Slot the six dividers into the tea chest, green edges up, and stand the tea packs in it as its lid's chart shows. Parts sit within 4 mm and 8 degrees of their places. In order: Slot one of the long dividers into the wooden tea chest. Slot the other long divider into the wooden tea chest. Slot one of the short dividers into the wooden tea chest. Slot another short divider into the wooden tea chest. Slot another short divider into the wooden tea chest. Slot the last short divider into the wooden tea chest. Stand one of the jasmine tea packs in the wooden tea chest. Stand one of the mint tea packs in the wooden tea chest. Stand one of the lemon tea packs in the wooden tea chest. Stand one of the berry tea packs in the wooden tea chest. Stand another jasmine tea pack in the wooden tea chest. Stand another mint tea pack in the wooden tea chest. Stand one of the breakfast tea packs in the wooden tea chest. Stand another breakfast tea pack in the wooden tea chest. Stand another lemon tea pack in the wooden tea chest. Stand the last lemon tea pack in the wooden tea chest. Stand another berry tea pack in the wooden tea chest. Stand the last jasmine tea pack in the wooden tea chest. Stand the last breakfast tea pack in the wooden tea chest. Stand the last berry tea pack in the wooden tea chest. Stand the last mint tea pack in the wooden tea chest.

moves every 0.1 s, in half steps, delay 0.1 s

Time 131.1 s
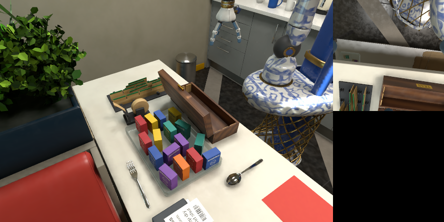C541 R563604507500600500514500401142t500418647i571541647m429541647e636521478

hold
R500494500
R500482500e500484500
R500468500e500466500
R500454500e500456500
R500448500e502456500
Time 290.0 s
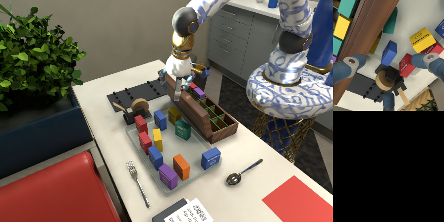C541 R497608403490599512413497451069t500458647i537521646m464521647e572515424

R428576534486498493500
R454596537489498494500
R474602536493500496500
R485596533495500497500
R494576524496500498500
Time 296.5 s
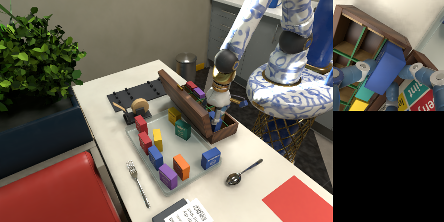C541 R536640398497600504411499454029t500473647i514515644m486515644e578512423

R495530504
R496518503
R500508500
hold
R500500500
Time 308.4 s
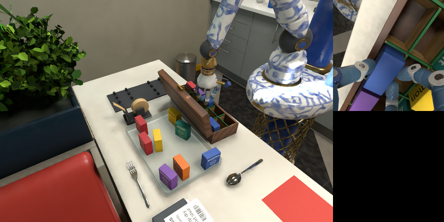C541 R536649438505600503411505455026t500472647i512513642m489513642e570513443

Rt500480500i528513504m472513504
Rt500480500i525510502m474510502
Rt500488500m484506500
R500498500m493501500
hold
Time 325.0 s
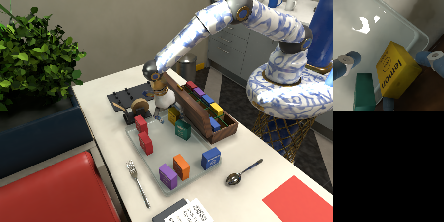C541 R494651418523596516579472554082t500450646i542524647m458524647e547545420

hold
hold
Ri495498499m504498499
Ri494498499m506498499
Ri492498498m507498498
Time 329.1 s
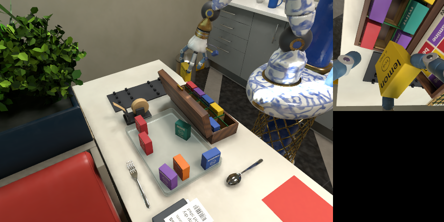C541 R519622466471596501412473462073t500450646i536520646m463520646e592503453

R503526499499490502500
hold
hold
hold
R498504499502500501500
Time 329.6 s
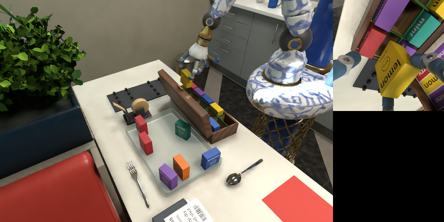C541 R519629466469595499416472453073t500450646i536520646m463520646e588505458

R499510497503502504500
R501522498503502504500
R500532500
R500532500
R500524500
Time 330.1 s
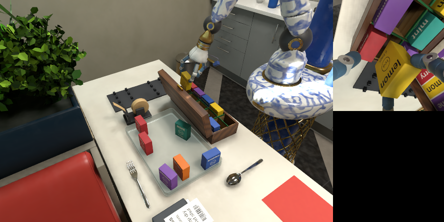C541 R519633466467595500417471453073t500450646i536520646m463520646e585506458

R503516495
R504512493
R502510496498500499500
R499510502496500498500
R499514506493500496500
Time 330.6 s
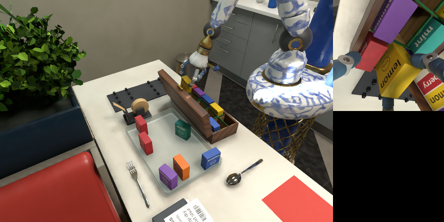C541 R520638465468595500417471453073t500450646i536520646m463520646e581508460

R498518508491500495500
R496522512489500494500
R497524510489500494500
R498518508490500497500
R498512504
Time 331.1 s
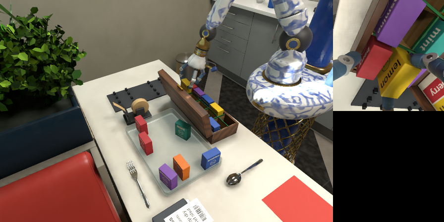C541 R519643467472596492415471455073t500450646i536520646m463520646e577512469

hold
R500502500498500499500
hold
hold
Ri506503500m494503500
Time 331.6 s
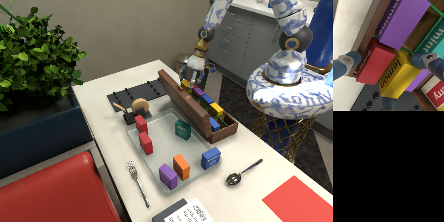C541 R519645468473596489415471456073t500450646i536520646m463520646e577514472

Ri510506500m490506500
Ri512507500m488507500
Ri507504500m493504500
Ri499500500m501500500
Ri496498500m504498500
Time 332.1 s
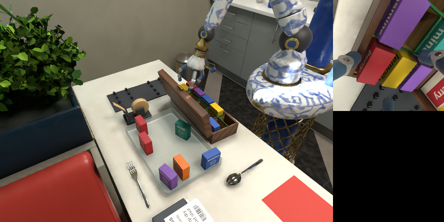C541 R519645468472596489415471456089t500450646i547526646m453526646e577514472

Ri496498500m505498500
Ri497499500
hold
hold
R500492500t500503500i498499500m502499500
R500482500t500508500i493496500m507496500
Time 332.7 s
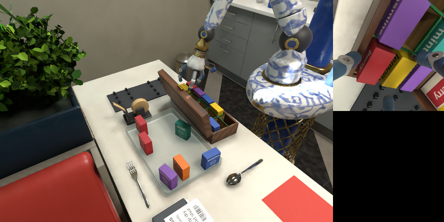C541 R519645468472596489415471456082t500451646i542525646m458524646e577514472

R500470500t500501500i499499500m502499500
R497458496t500507499i490494499m510494499
R489440487502498496500t500502500i498499500m502499500
R478424477503498495500t500505500i496498500m504498500
R465414464504498493500t500504501i498499501m502499501
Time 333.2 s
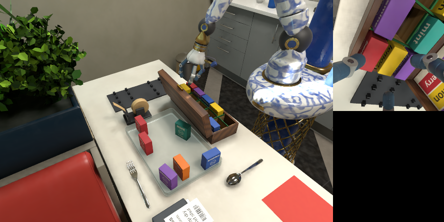C541 R518635467473596490415472456066t500458646i535520646m465520646e582509467

R454414451504498493500t500508499i489493498m511494498
R439424439503498490500t500501500i499499500m501499500
R432438431503496490500t500500501
R426460425505496491500t500498501
R422476421504498493500e440528482
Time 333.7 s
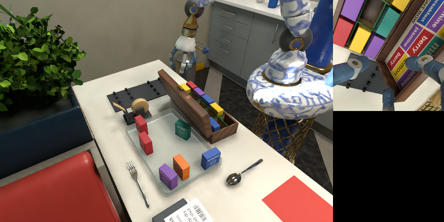C541 R505615453481598493414480453057t500462647i531518646m469518646e583506454

R419490417502498492500
R419498417501498494500
R420504415503498495500
R419510417503498495500
R422526421504496493500
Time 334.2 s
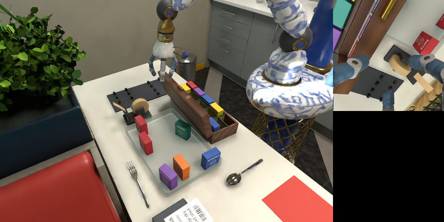C541 R484612432489599496414488451060t500462647i533519646m467519646e565517447

R427542423504496493500
R434560432504498493500
R441576440501498494500
R451586452501498494500
R462588464502498496500
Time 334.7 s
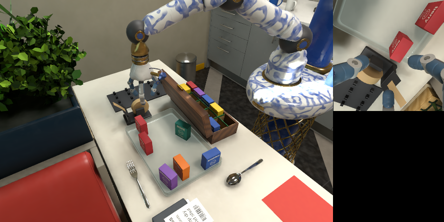C541 R466624413497600499414497449060t500462647i533519646m467519646e544542435

R475572478501498498500
R488550489500498500500
R495526497
hold
hold
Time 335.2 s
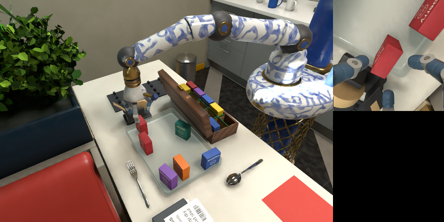C541 R461640407501600500415500448060t500462647i533519646m467519646e537562429

hold
R498510499498500504500t500503499i498499500m502499500
R496522498497500505500t500506499i494497499m506497499
R498528499496500507500t500502500i499499500m501499500
R498528499497500505500t500499500
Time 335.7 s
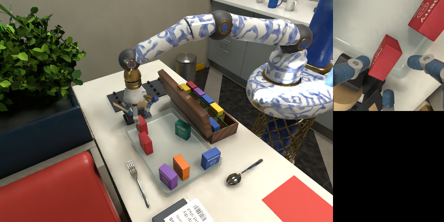C541 R460643407498600499415498448056t500465646i531518646m469518646e537561429

R498524499498500504500m498501501
R498520499
R500512500
hold
hold
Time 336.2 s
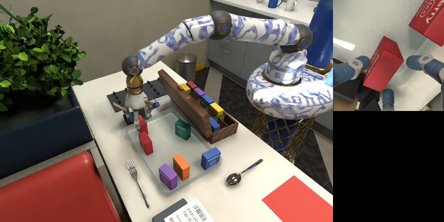C541 R460649407496600497415495448057t500464646i532518646m468518647e537562430

hold
R500500500t500505500i495498500m506497500
R500502500t500511500i491495500m510494500
Rt500506500i495498500m505498499
Rt500506499i491495498m509495497
Rt500514494i482489492m518489491
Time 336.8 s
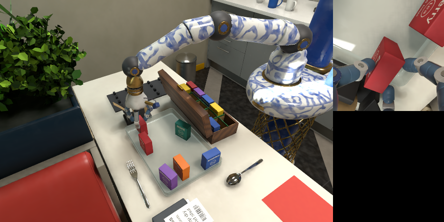C541 R460649407496600497415495448043t500471647i526515646m475515647e537562430

R500496500t500523490i473484485m527484485
R500482500t500523489i478485487m522485487
R502464501t500524490i483486489m517486489
R502438501t500522491i492488494m509488494
R500416500t500519492i495490496m505489496
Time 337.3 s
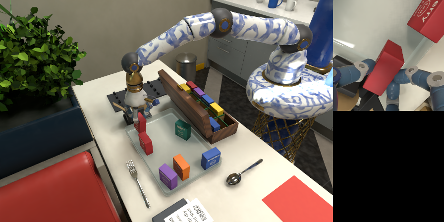C541 R460644407495600497415495448021t500472646i507512640m493512640e538560430

R500404500t500517493i497490497m503490497
R500400500t500516494i499491498m501491498
R502394501503502499500t500514495i500492499m500492499
R504392500t500513496i501493499m499492499
R512394507505502498500i501493499m498493499
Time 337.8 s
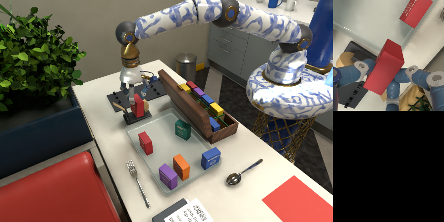C541 R460617407495600498414495448022t500472646i508512641m493512641e541551430

R526400516506502497500t500512496i502494500m497493500
R547420531506502497500t500511496i503495500m497494500
R568444547505502498500i504495501m496495501
R586468556505502498500t500510497i505496501
R591486559505502498500t500509497m496495501
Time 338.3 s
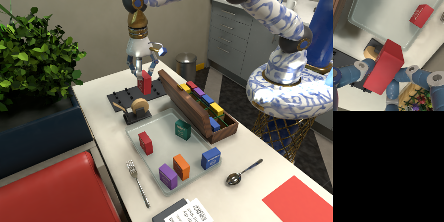C541 R471597415496600503414498450023t500471647i509512642m491512642e550534433

R593498560505504498500e579418539
R592500562i505496501m495496501
R592498562504502497500
R590500561505502496500
R590502561506502497500i503496500m497495500
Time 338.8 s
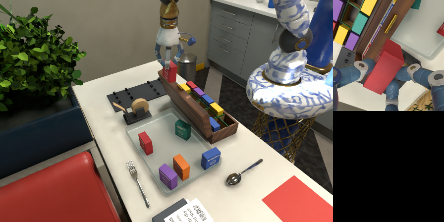C541 R496596431496600507413500451026t500471647i512512643m489512643e572511443

R590504561t500510497i501495500m499495500
R586520556505502498500i500495499m500495499
R577542552506504497500
R555570538506504497500
R534590525506502497500i501496500m499495500
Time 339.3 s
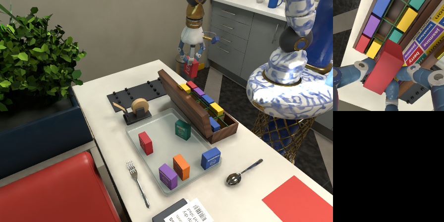C541 R518602445497599511412503453025t500471647i512512642m490512642e591503446

R515598510505502498500
R505592503
R500572500503502499500t500509497i503496500m497495500
R500548500m497496500
R500524500m496496500
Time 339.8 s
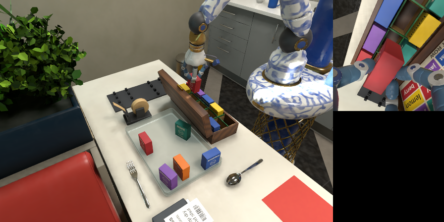C541 R521625448499599515411506455025t500471647i512512643m489512643e581506445

Rm497496500
Ri502496500m498495500
Rt500510497i501495500m499494500
R498500499
R498504499
R499508502m499495500
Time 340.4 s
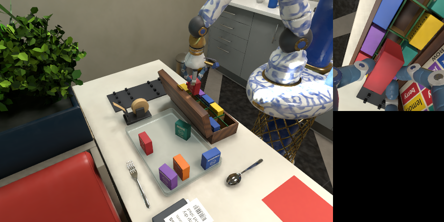C541 R521627448499599515411506455025t500471647i512512643m489512643e579507445

R498508504t500509497i502496500m498496500
R498510504498500499500i503497501m497496500
R499520502t500508497i504497501m496496500
R500530500
R500530500m496496501
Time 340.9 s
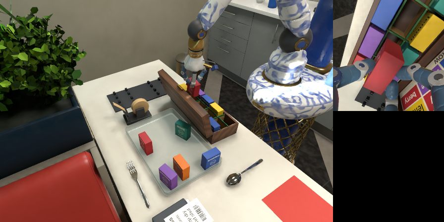C541 R521631448499599514411506455026t500471647i512513643m489513643e577509445

R501524498i502496500m497496500
R503518495t500509497m499495500
R504514493i501495499
R502510496m500495499
R499510502496500498500
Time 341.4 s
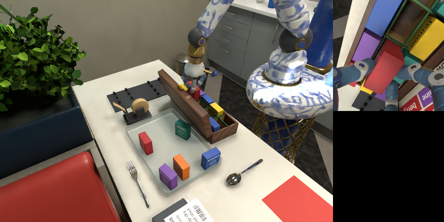C541 R521637447499599514411506455026t500471647i513513643m488513643e573511444

R496514507493500496500
R494518508489502494500
R494522508489500494500t500510497
R494524508488500496500i500495499m499494499
R496518507490500497500
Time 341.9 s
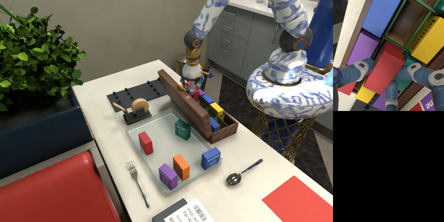C541 R520641448503600507411506455026t500471647i513513643m489512643e568514448

R498512504495500497500
R499506502
hold
hold
hold
Rt500505498i501498500m500498500
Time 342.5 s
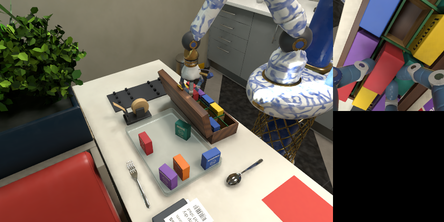C541 R519644449505600504411506455026t500471647i512512643m489512643e566516451

R498498499t500501500i499500500m501500500
R498496499t500499500i501500500m499500500
R500492500t500498500i502501500m498500500
R500490500t500498500i503501500m497501500
R500488500t500498499i503501500m496501500
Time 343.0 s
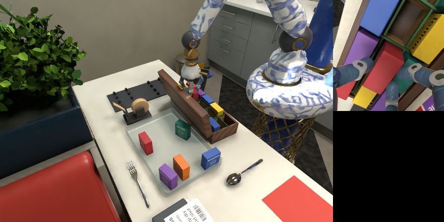C541 R519643449505600504411506455029t500469647i513514643m488513643e566516451

R500478500t500493499i512504502m487505502
R500462500i515505503m484505503
R501440498500498500500t500496500i514504503m485504503
R499422497i509502502
R497408489497496501500i505501501m495501501
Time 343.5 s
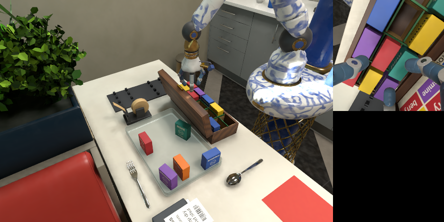C541 R519632449504600504411505454055t500462646i529518646m471518646e572512451

R494402477497494501500
R487416448497492501500
R477438423497492501500i501500500
R471466404497494501500m499500500
R471486397497496501500
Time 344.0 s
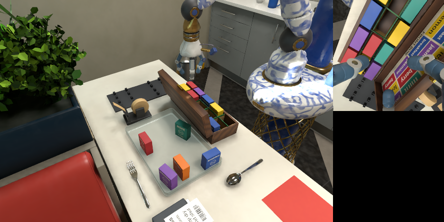C541 R515612436502600502414503449059t500462647i532519646m468519646e583506448

R471498392497494501500
R469500391499494502500e459524474
R470500394499494502500
R470500394496494503500
R471500392
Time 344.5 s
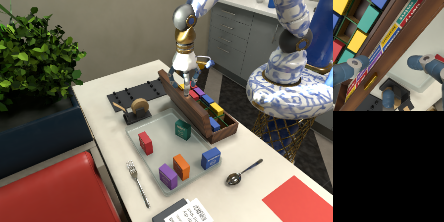C541 R507611408502600501417502445059t500462647i532519646m467519646e573511440

R471500392496496503500
R470500394498494504500
R469500396498494504500
R470500394496494503500
R470500394496494503500
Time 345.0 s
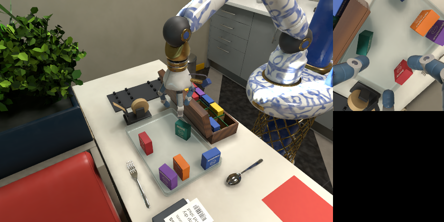C541 R499611380500600500419500441059t500462647i532519646m467519646e563522427

R470500394497494505500
R470504394497494505500
R471518397498494504500
R472538406496494503500
R479566428495494504500
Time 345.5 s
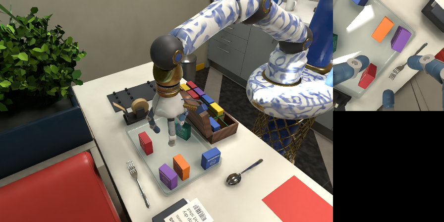C541 R492613352499600499422498437059t500462647i532519646m467519646e554541408

R484588453497494505500
R490598477498494504500
R496596491498494504500
R497574501
R498548504
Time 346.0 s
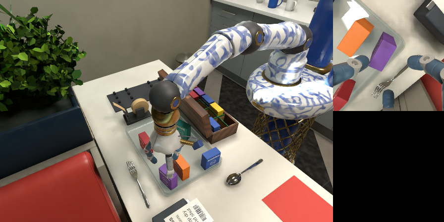C541 R489636343497600497426496433059t500462647i532519646m467519646e551561398

R499526502
hold
hold
hold
hold
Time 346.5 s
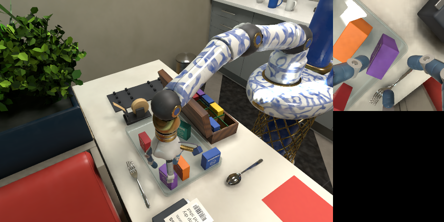C541 R489641343496600497426495433059t500462647i532519646m467519646e550562399

R499510502t500503500i498499500m502499500
R498520504t500504499i496498499m504498499
R496526503t500502500i499499500m501499500
R497524501t500504499i496498499m504498499
R500524500t500499501i501500501m500500501
R500520500
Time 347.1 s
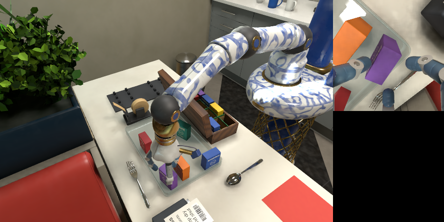C541 R488646343496600497426495433053t500466646i530517646m470517646e550565398

R500510500
R500502500
hold
hold
R500500500t500506500i495497500m505497500
R500502500i491495500m509495500
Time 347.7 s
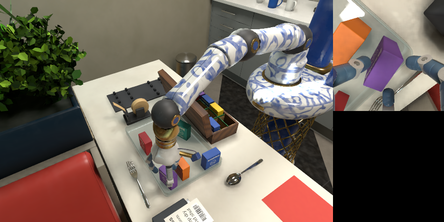C541 R488648343496600497426495433054t500465647i531517647m470517647e550566398

Rt500506500i495498500m505497500
Rt500506500i495498500m505497500
Rt500506498i495497498m506497498
R500496500t500513495i484490493m516490493
R500482500t500520491i476485487m524485487
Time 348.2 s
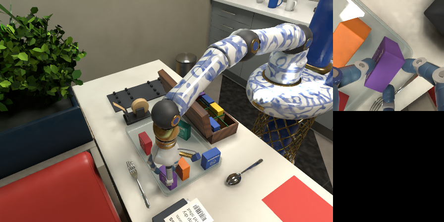C541 R488649343496600497426495433040t500471647i524515647m477514647e550566398

R500462500t500517492i482487490m517487490
R502434501t500517493i491489495m510488494
R503414504t500515494i496492497m505492496
R504402509t500514495i497493498m503493497
R509398518t500513496i498493498m502493498
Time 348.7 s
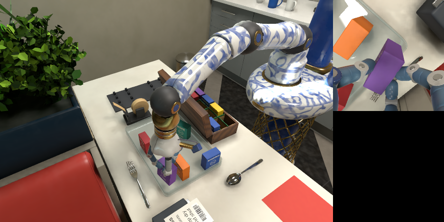C541 R488636343496600497426495433024t500472646i511512642m489512643e551559399

R514396530503504499500t500512496i499494499m501493499
R519398542505506498500i500494499
R524404553505508498500t500511496i501495499m500494499
R529412565505508498500t500510497i501495500m500495499
R536428578505508498500t500509497i502495500m499495499e532416560
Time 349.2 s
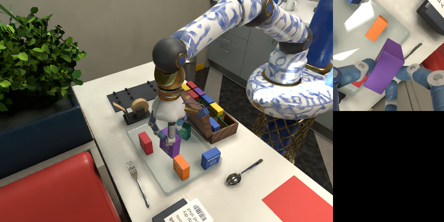C541 R492610352496600499423496436026t500472647i512512643m488512643e556540407

R539444588506508497500i502496500m499495500
R542462597506508497500m498496500
R545478600505508498500
R545492603505508498500t500508498
R547498604505506498500i502496500
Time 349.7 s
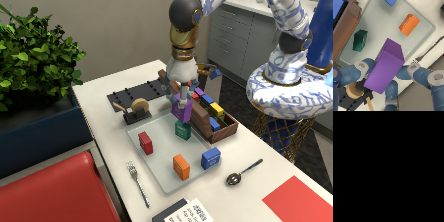C541 R503596375496600503419499441027t500471647i512512643m488513644e568518423

R547500604506506497500
R547502604506506497500
R545508603505508498500i503497500m498496500
R544518602507508499500i503497501m497497501
R544534597507508499500t500507498
